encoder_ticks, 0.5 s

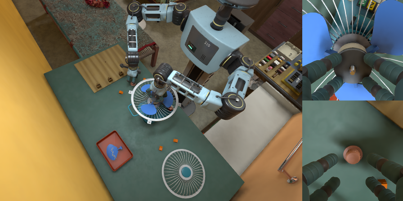R joints 76 52 -98 108 76 -75 -157, 434 -201 68, 0 0 -100, -81 -58 0, 36, tips 19 -26 131, 19 26 131, -19 26 131, -19 -26 131. L joints 97 27 -92 98 97 -90 -3, 457 59 238, 0 0 -100, -29 96 0, 28, tips 19 22 130, 19 -22 131, -19 -21 130, -19 22 130. Torso joints 716. Base. Camera 776 299 971, -34 -28 -89, -79 60 11
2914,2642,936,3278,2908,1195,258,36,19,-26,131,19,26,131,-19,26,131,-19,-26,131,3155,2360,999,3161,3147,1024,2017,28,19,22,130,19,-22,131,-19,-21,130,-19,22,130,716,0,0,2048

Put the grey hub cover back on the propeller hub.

2891,2624,925,3272,2882,1214,278,37,19,-27,131,19,27,131,-19,27,131,-19,-27,131,3155,2361,999,3162,3147,1023,2017,13,18,23,130,19,-21,130,-19,-21,130,-19,21,130,716,0,0,2048
